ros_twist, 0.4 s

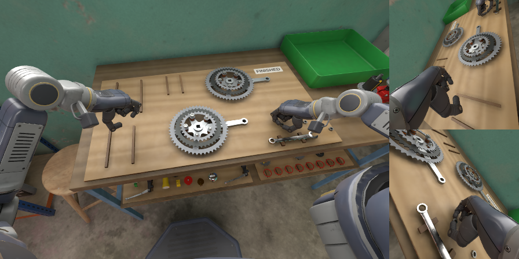R 423 -374 8, 0 0 -100, 86 51 0, 2, tips 18 34 106, 19 57 108, 6 43 71, -9 40 63, -21 39 57. L 451 144 101, 0 0 -100, -64 77 0, 19, tips 17 -23 106, 17 -71 108, 6 -44 74, -10 -40 66, -21 -39 60. Base. Camera 103 -11 537, 55 -8 -83, -15 -99 0

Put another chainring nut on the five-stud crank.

right_twist: {linear: {x: 0.000, y: 0.003, z: 0.032}, angular: {x: 0.00, y: 0.00, z: 0.00}}
right_gripper: {position: 0.000}
right_thumb: {thumb_x: -0.001, thumb_y: -0.007, thumb_z: 0.003}
right_index: {index_x: -0.002, index_y: 0.007, index_z: 0.003}
right_middle: {middle_x: 0.000, middle_y: 0.000, middle_z: -0.007}
right_ring: {ring_x: -0.002, ring_y: 0.002, ring_z: -0.004}
right_little: {little_x: -0.001, little_y: 0.004, little_z: -0.008}
left_twist: {linear: {x: 0.000, y: 0.000, z: 0.000}, angular: {x: 0.00, y: 0.00, z: 0.00}}
left_gripper: {position: 0.019}
left_thumb: {thumb_x: 0.000, thumb_y: 0.000, thumb_z: 0.000}
left_index: {index_x: 0.000, index_y: 0.000, index_z: 0.000}
left_middle: {middle_x: 0.000, middle_y: 0.000, middle_z: 0.000}
left_ring: {ring_x: 0.000, ring_y: 0.000, ring_z: 0.000}
left_little: {little_x: 0.000, little_y: 0.000, little_z: 0.000}
cmd_vel: {linear: {x: 0.000, y: 0.000}, angular: {z: 0.000}}
